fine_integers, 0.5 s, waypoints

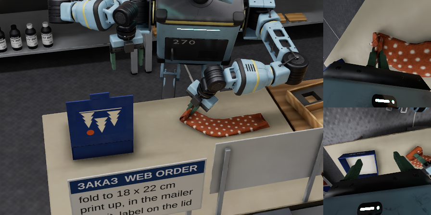R 402 -266 211, 1 1 -100, -33 94 0, 90. L 448 -20 42, -25 -34 -91, 52 74 -42, 7. Base. Camera 1944 -115 1293, -77 -1 -64, -3 100 2
40192,-26585,21077,-5269,30895,87,8981,44834,-1998,4185,-8926,-28042,6160,707,0,0,0

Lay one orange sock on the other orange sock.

40189,-26611,21048,-5268,30903,81,8981,46081,-331,3119,-8572,-26925,8484,3402,-7,-6,-1
